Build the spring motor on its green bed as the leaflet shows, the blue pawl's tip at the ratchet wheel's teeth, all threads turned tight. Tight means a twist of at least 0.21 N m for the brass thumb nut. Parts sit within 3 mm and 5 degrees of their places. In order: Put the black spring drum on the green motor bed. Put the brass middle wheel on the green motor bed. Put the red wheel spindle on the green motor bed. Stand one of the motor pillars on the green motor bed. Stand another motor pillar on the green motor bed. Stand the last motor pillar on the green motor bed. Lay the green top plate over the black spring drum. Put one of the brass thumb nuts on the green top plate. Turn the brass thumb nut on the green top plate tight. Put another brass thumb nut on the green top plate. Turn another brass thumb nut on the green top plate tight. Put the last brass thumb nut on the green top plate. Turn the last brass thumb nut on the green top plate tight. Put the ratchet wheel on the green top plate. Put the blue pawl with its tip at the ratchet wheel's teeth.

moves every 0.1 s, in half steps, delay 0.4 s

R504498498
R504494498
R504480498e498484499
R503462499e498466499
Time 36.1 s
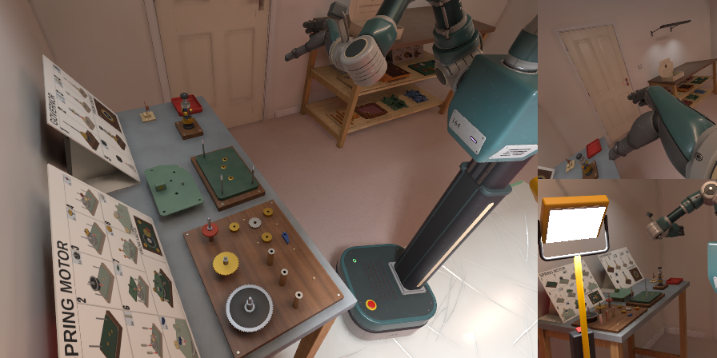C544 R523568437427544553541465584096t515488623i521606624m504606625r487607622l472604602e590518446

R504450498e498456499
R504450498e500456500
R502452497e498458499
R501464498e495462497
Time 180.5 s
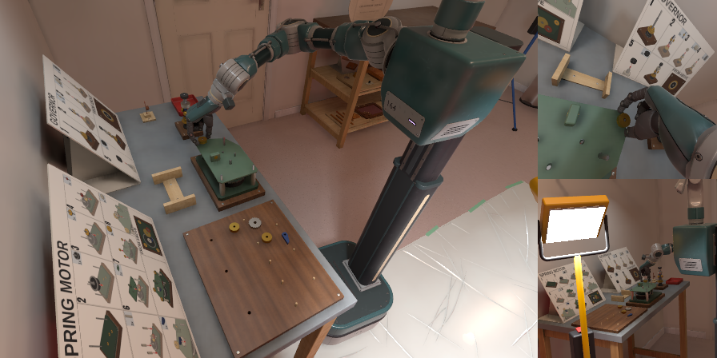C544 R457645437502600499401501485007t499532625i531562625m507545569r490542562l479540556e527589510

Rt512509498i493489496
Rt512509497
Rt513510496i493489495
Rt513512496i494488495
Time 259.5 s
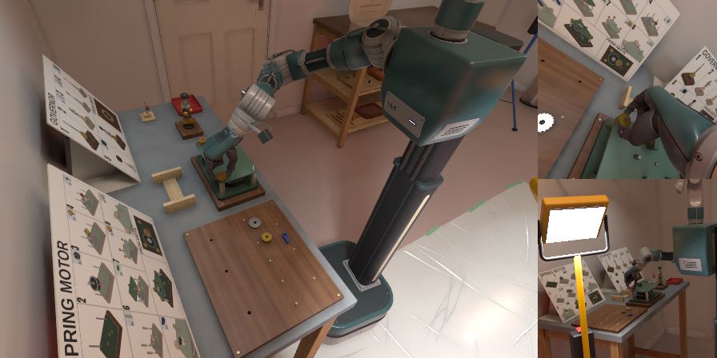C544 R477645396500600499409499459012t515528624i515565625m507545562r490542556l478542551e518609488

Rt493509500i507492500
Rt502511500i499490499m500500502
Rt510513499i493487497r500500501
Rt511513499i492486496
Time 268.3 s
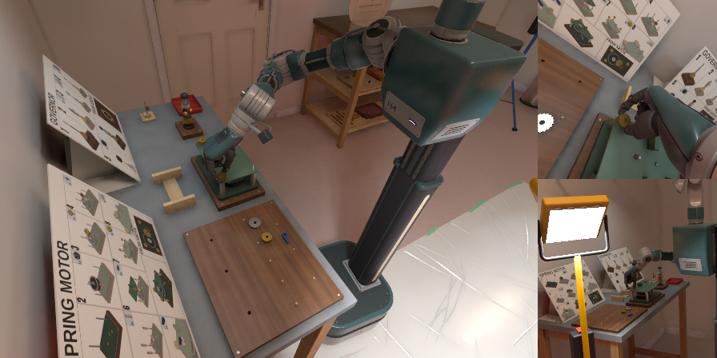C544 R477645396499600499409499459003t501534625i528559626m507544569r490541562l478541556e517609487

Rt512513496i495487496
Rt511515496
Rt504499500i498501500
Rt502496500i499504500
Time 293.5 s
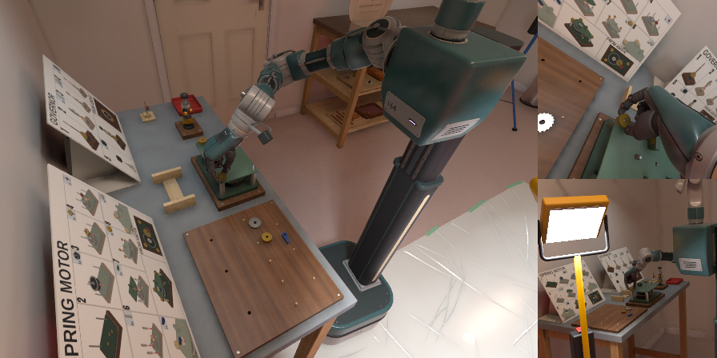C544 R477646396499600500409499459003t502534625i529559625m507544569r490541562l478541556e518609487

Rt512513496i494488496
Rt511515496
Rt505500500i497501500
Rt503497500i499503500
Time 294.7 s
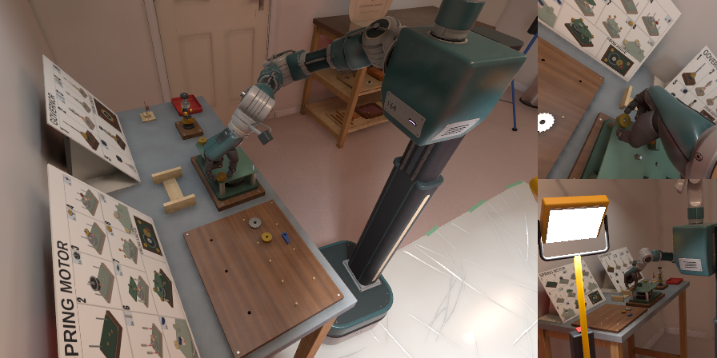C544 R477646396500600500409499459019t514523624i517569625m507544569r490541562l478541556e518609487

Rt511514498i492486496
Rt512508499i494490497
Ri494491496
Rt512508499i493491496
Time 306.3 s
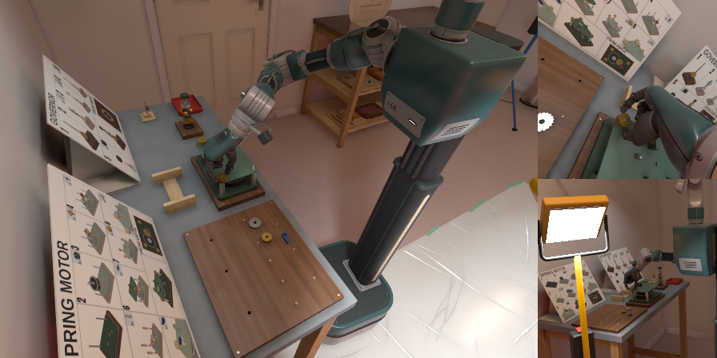C544 R477646397500600500409499459014t504526624i526567625m507544569r490541562l478541556e518609488

Rt511513499i492486496
Rt512508500i493489497
hold
Ri494490496
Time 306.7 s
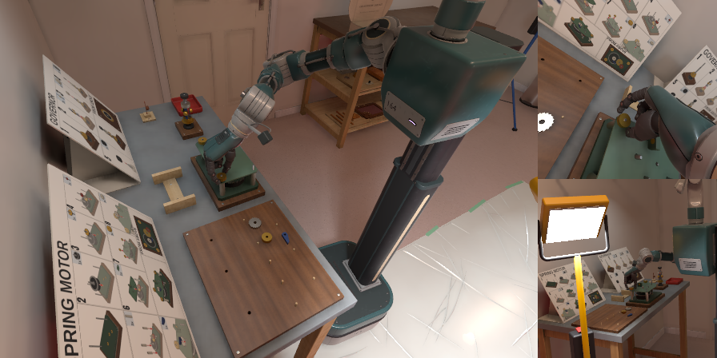C544 R477646396500600500409499459005t498532624i532561625m507544569r490541562l478541556e518609487

hold
Ri495490496
Rt511509498
hold
Ri495490496
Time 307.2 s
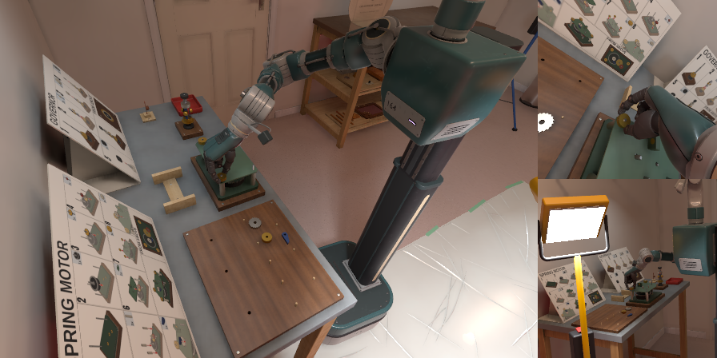C544 R477646396499600499409499459004t502533625i528560626m507544569r490541562l478541556e518609487

hold
Rt508511498i496489496
R503498500500502500500t503505500i499495498
Rt498498500i502502499
Rt498496500i503504500
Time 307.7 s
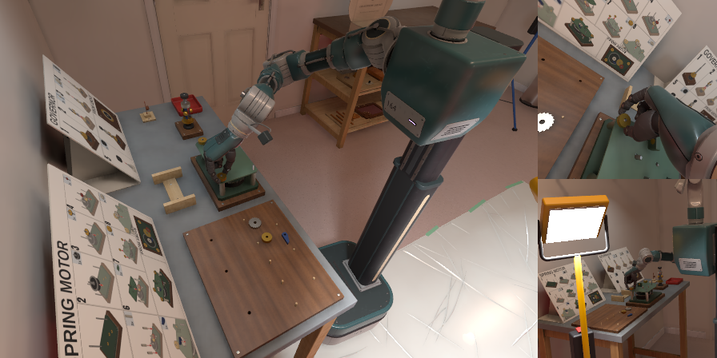C544 R477646396500600500409499459004t502533624i528560626m507544569r490541562l478541556e518609487

Rt501494500i499505500
Rt507493500i494506500
Rt512493500i489506500
Rt512495500i488504500
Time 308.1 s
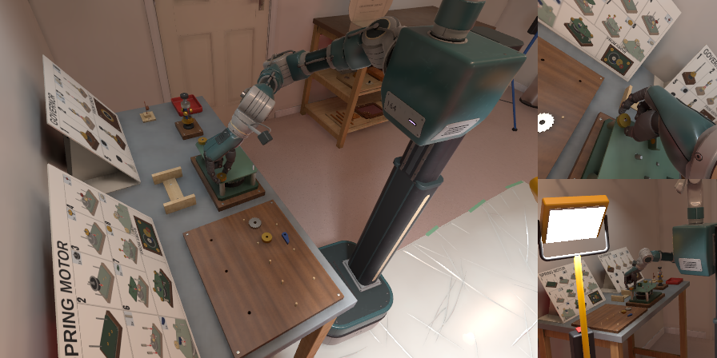C544 R477646396500600499409499459006t501532624i528562625m507544569r490541562l478541556e518609487

Rt498501500i501499500m500500501
Rt501500500i499500500m500499504r500500502l500500502
Rt503500500i497501500m499499505
R503500497500498500500t507497500i495503500r500500502
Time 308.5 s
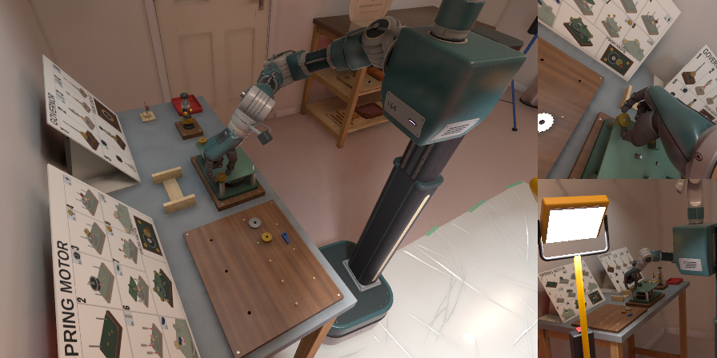C544 R477646396500600499409499459017t509525624i521569625m507544569r490541562l478541556e518609487

R503500497500494500500t504494500i496506500r500500502l500499501
R503500500500486500500m500500501
R501498501500472500500i499504500
R501498501500458500500l501499501
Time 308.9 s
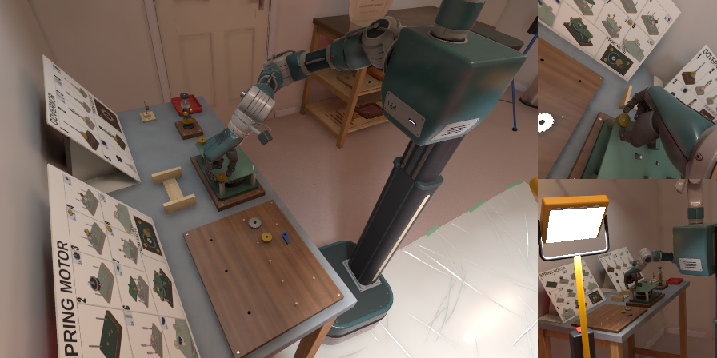C544 R477646396500600499409499459017t512524624i517569625m506543573r490541564l478541558e518609487

R501498499500440500500
R501500499500426500500
R503500500500418500500
R503498500500414500500
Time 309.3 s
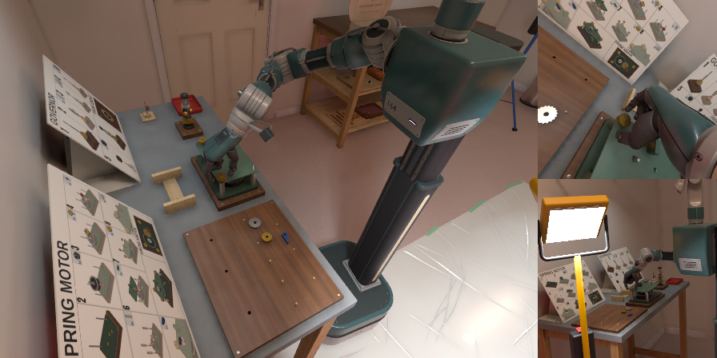C544 R477646396500600500416500446025t515519624i515575625m506543574r490541566l478540558e518608490

R501498499499412501500
R503498497497412500500
R503498497500412500500
R503498497500412500500
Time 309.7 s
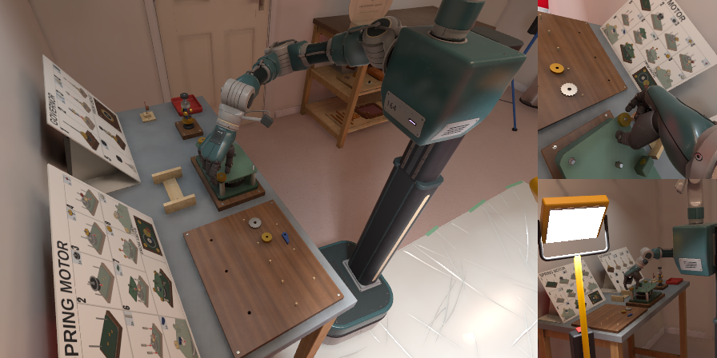C544 R477646397500600500456500410026t515519624i515575625m506543574r490541566l479539559e518602494

R504498499500418500500
R504498499500426500500
R506498497500444500500
R506498497500462500500
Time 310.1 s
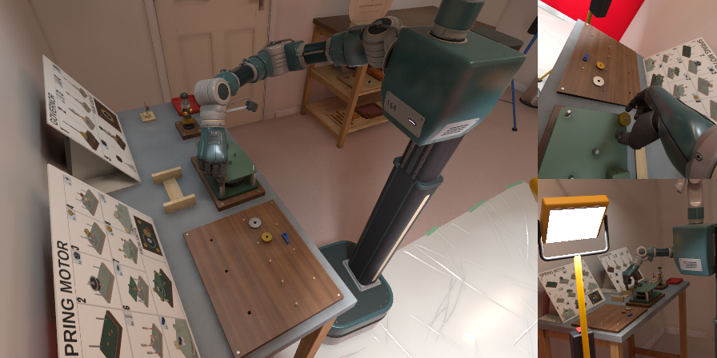C544 R477646396499600500518500402026t515519624i515575625m506543574r490541566l479539559e514600489

R504500499501474501500
R503500497501478501500
R504500496503482500500
R504498499503486500500
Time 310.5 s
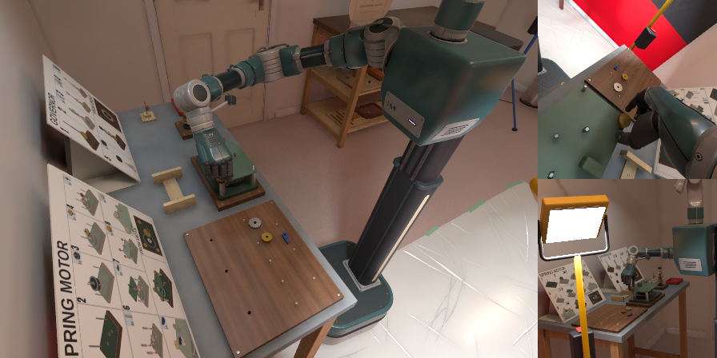C544 R477646396500600499561499421026t515519624i515575625m506543574r490541566l479539559e509601478

R504498499500490500500
R503498500500494500500
hold
hold
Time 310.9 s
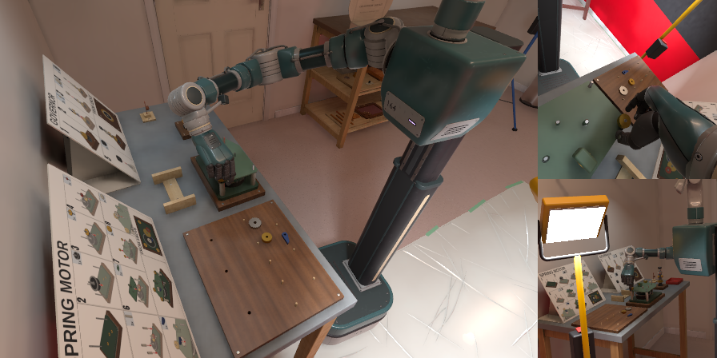C544 R477646396500600500573500431026t515519624i515575625m506543574r490541566l479539559e507601474

R503500497
hold
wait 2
Rt500505500i500495500
hold
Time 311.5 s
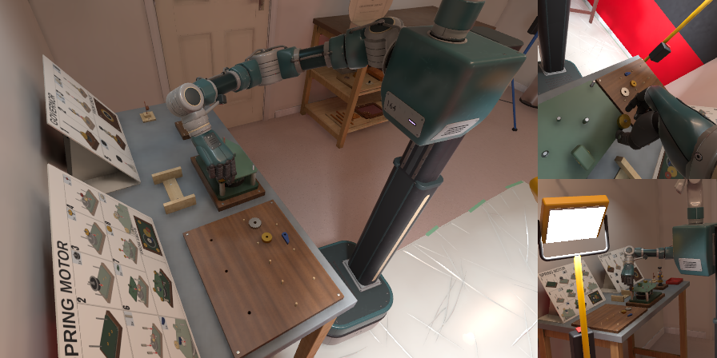C544 R477646396500600500575500434026t515519624i515575625m506543574r490541566l479539559e506600472

R503498500t500505500i500495500
Rt500504500i500495500
Rt500504500i500495500
Rt500504500i500495500
Rt500499500i500495500
R504500499500498500500i500495500
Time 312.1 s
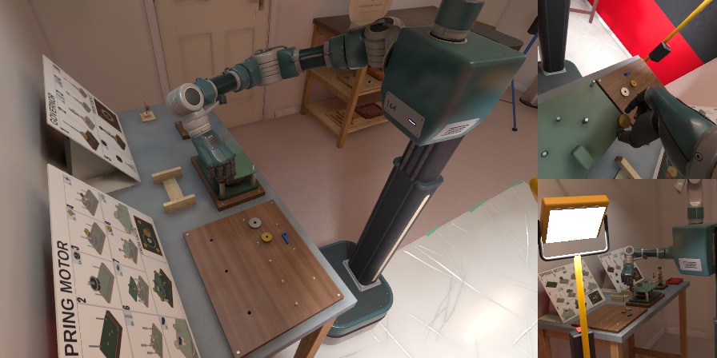C544 R477646396500600500575500434019t515523624i515571625m506543574r490541566l479539559e506600472

Ri500497500
Rt501517496i502485495m500500499r500500499l500500499
Rt503535488i505470486m500500497r500500497l500500498
Rt506547478i509459475l500500497
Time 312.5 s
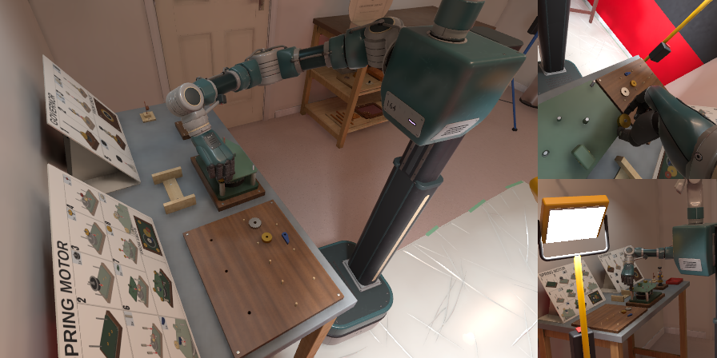C544 R477646396500600500575500434015t515525625i515566626m506543574r490541566l479539559e506600472

Rm500500497r500500497
Rt507545477i508459475m500500497r500500497l501501498
R501498499m500500497l501501498
Rm500500497r500500497l501501498
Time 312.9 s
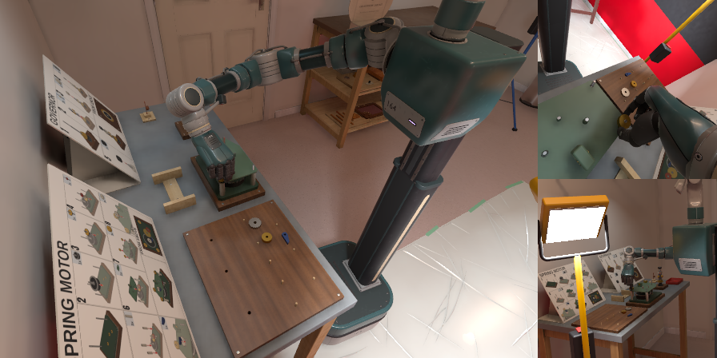C544 R477646396500600500576500435013t515525624i516563625m506543574r490541565l479539559e506601472

hold
Rt508543478m500500497r500500497l500500498
hold
hold
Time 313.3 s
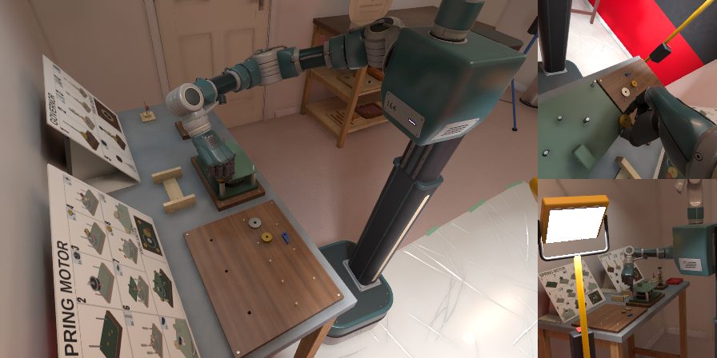C544 R477646396500600500576500435010t513528624i516563625m506544570r490541561l479540555e506600472

Rm500500497r499501498l500501498
hold
hold
Rm500501499r500502499l500501499
hold
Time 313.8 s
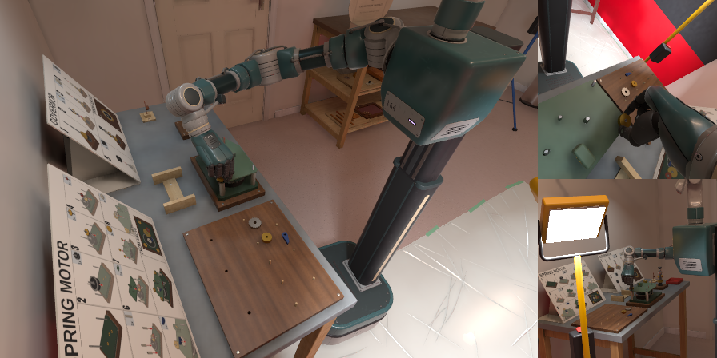C544 R477646396500600500576500435010t514528624i516563625m506544566r491540558l479540553e506600472

hold
R504498499500502500500
R504498499500506500500
R503498497500508500500
R504498499501512501500
R504498499501518501500
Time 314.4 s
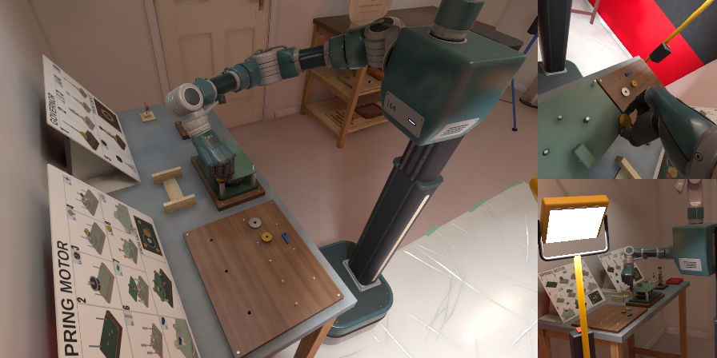C544 R477646396500600500576500435011t514528624i516563625m506544563r490543556l478542551e506600472

R503498497500526500500t510544478
R503498497499528501500
R503498497499530501500
R503498497500530500500e508496525
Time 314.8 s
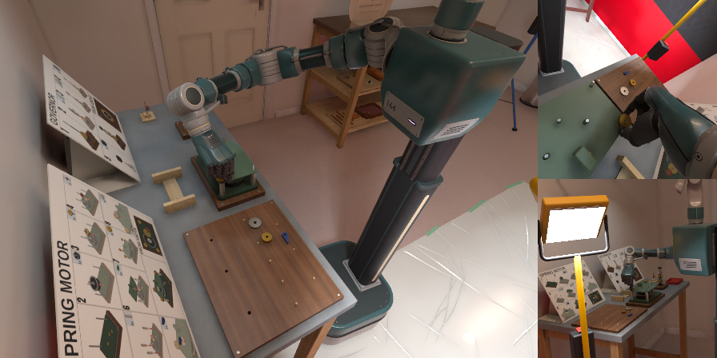C544 R477646396500600500573500431011t513528624i516563625m506545563r490543556l478542551e507601473

R504498499500530500500
R504498499500530500500
R503498497500530500500
R503498497500530500500t513544477
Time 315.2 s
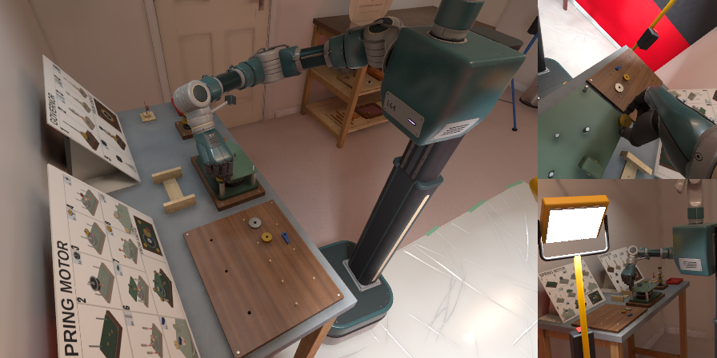C544 R477646396500600500558500419011t513528624i516563625m506545563r490543556l478542551e509601478

R503498497499530501500
R503498497499530501500
R503498497501528501500
R503498497501528501500
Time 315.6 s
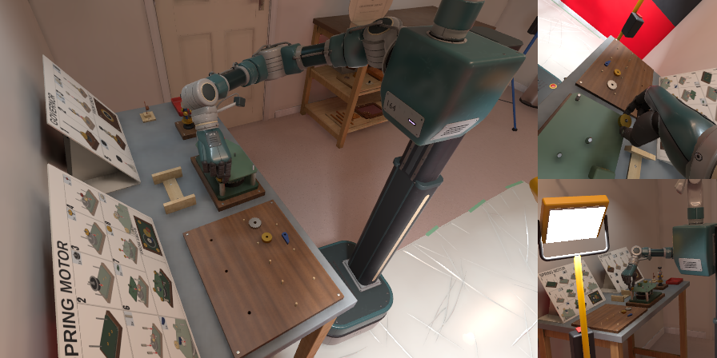C544 R477646396500600500540500408011t511528624i516563625m506545563r490543556l478542551e511601483

R503498497500530500500
R500498497499528501500t514545476i508459476
R497498497500520500500
R497498497500514500500
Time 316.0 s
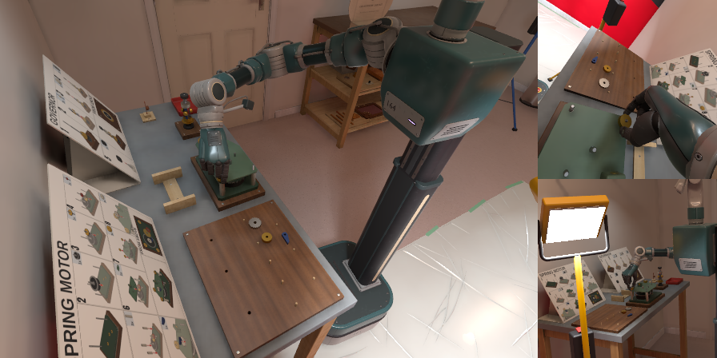C544 R477646396500600500523500403011t511528624i516563625m506545563r490543556l478542551e513601487

R497498497500510503500
R499498499500510503500
R499498499501512501500
R497498497500512500500
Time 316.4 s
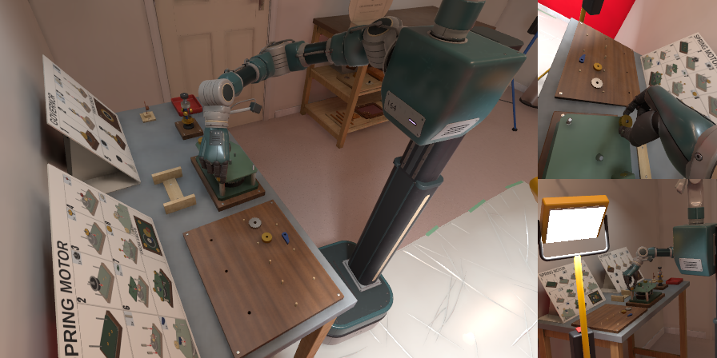C544 R478646396500600500503500400010t512528624i517562625m506545563r490543556l478542551e515601490

R497498497499512501500
R499498499500510503500t514545476i508460477
R499498499501510501500
R497498497500512500500
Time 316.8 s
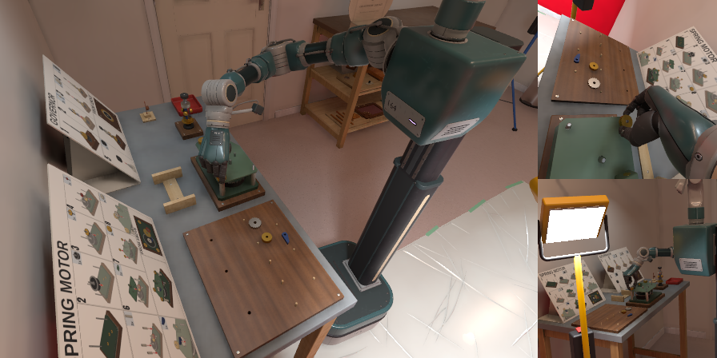C544 R478646396500600500496500400010t512528624i517562625m506545563r490543556l478542551e515601491

R497498497500512500500
R499498499501514501500
R499498499500520503500
R496498499500522503500e503492508
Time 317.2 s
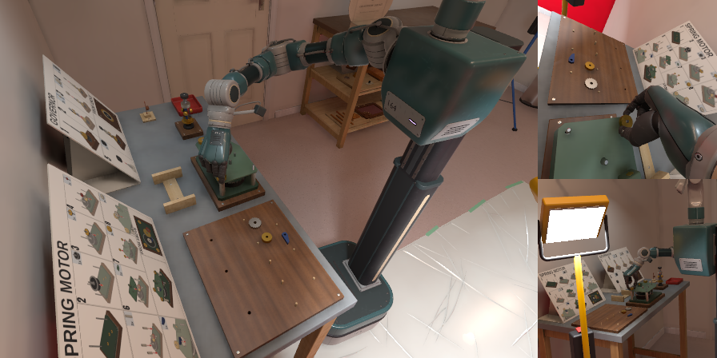C544 R478646396500600500490500401010t513528624i517562625m506545563r490543556l478542551e516601492

R496498499500518500500t515545475
R496498499500512500500
R497498500501510501500
R501500499500498500500
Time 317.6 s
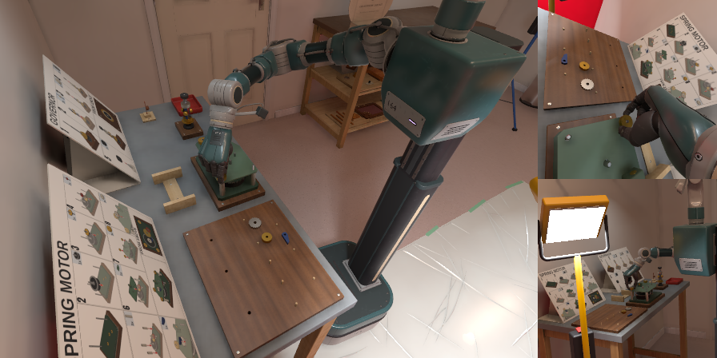C544 R478646396500600500480500402010t513528624i517562625m506545563r490543556l478542551e516601493

hold
Rt493512494i507467478
Rt491504501i506472482
hold
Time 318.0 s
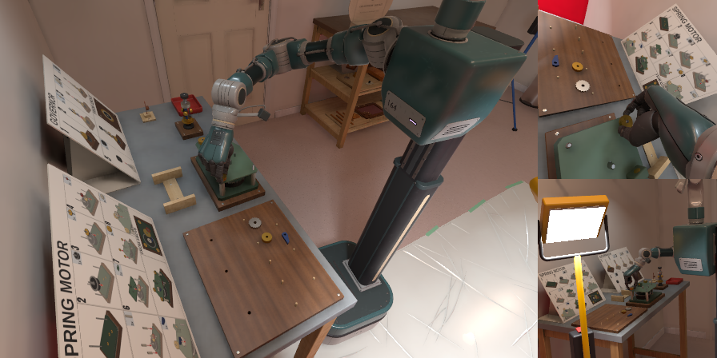C544 R478646396501600500472500404010t514528624i517562625m506545563r490543556l478542551e516600493

Ri506471480
Rt492499502i505474483m500501498r500501498l500501499
R501500501500500500500t491492506i503481488m500501497l500501498 B500500500
Rt490486509i502489493
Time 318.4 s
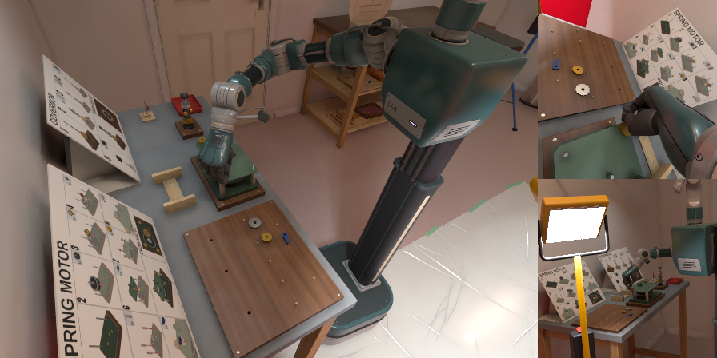C544 R478646393501600499474499403000t528564609i518549621m506545563r490543556l478542551e516600492

Rt490480511i499497497m500501497r499501498l499501498
Rt489474513i497507501r499501498
Rt490473512i497508501m500500501r500500501l500499501
Ri497507501m500498505r500499503l502498504
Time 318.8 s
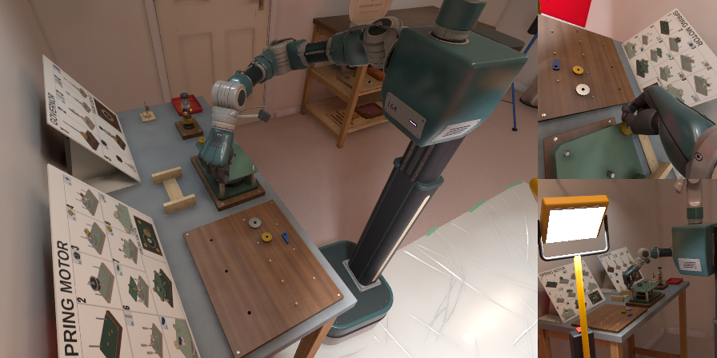C544 R479646393501600498474499403000t528563611i518549622m506545561r490543555l478543550e516600493

Rm500498507r500498505l502497505
R499502504t493489503m500499506r500498505l501498504
R501500499500500500500t493491502m500500504l501499503
Rt493493502r500500502
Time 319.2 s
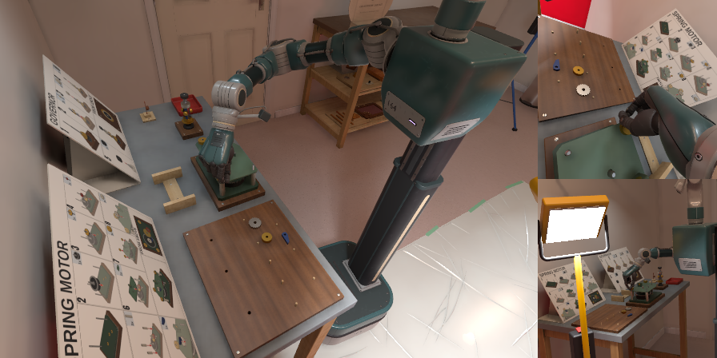C544 R479646393501600498474498403000t526548620i517554622m506546559r490544553l477544548e516601493

R500500503t494494501r500500501
Rm500500501l500500501
Rt494495501
Rt494492502i498503501m500500502r500500501l500500501
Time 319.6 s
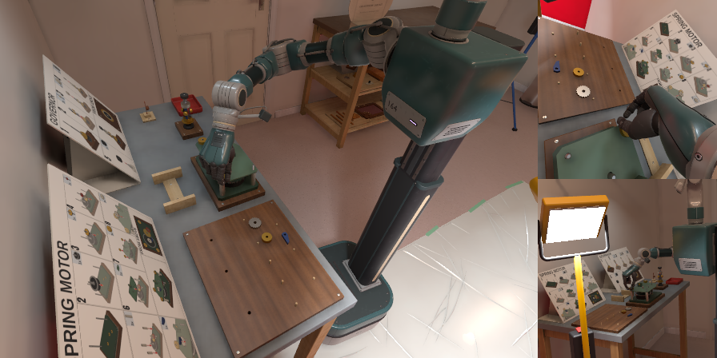C544 R479646392501600498474498403000t523542622i516559623m507544566r490542559l478541553e516601492

Rt494485502i497512501r500500502l501499503
Rt494478502i497518501m500501504l501499504
Rt493477502i497517500r500500502
Rt493479501i498510500m500500502r500500502l500500502
Rt492478501i499503500m500499504r500500502l500500502
Rt490478501r500500502
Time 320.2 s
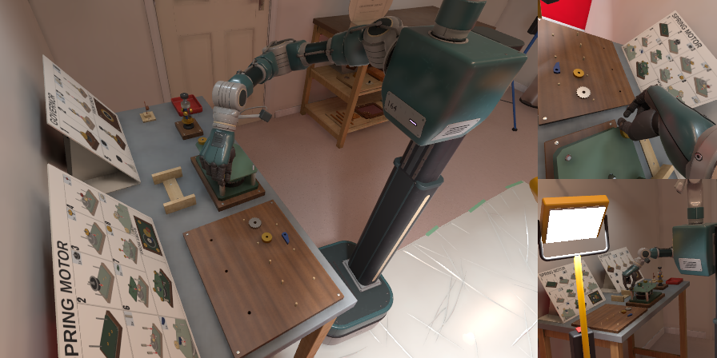C544 R479646392502600497474498403000t521540623i515562624m507544568r490541561l478540555e516601492

Rt493488499i500498500
Rt500502500r500499501
Rt503508501i501498501r500499501
Rt504509501
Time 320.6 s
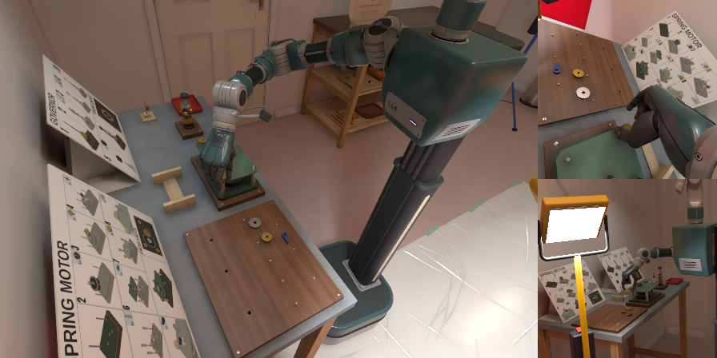C544 R479646392501600497474498403028t517519624i513579624m507544572r490541564l479539559e516601492

hold
hold
Rt501500500i500501500
Rt500494500i501506500
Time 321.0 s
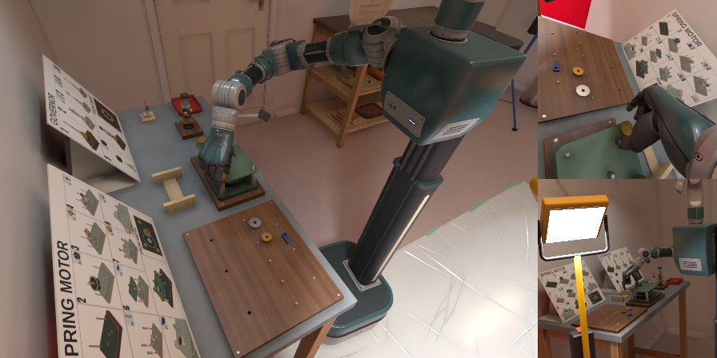C544 R479646393501600498474498403033t513512624i514577624m507544575r490541565l479539560e516601492

Rt500488500i501512500
Rt500484500i501516500
Rt500482500i500517500
Rt500482499i500516499
Rt500486498i500512498
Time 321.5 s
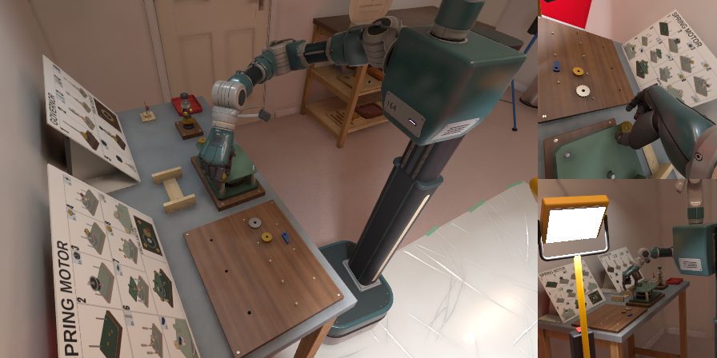C544 R479646393501600498474498403028t515517625i514577625m507544575r490540566l479539560e516601492

hold
Ri500503499
Rt500499500
hold
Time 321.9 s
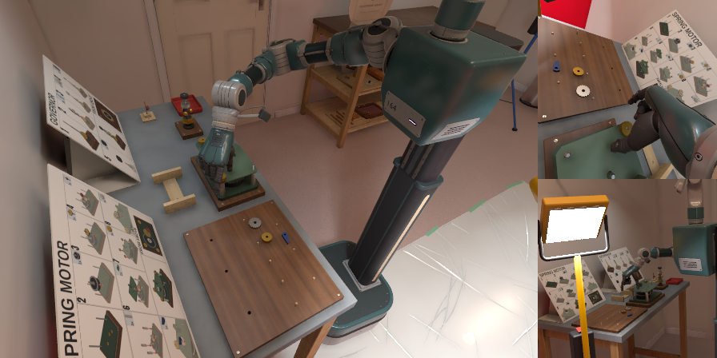C544 R479646393501600498474498403061t515495625i515599625m507544575r490540566l479539560e516601492

hold
R499502510503496500500t500504501i500490502
R496504518504492501500t500510502i500484502
R496502516503486503500t500514501i500483501
R500500508503480503500t500513501i500487500
R500498503501476501500i500495500
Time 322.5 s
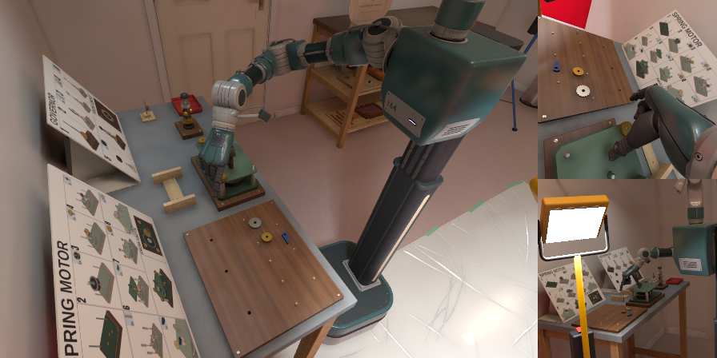C544 R479646393501600498474498403072t515487623i515606623m507544575r490540566l479539560e516601492

R501498501501472501500i500497500
R501498501500470500500t500502498
R501498501500472500500t500500499
R500498503501472501500t500509500i500487499m500500498r500500499l500500499
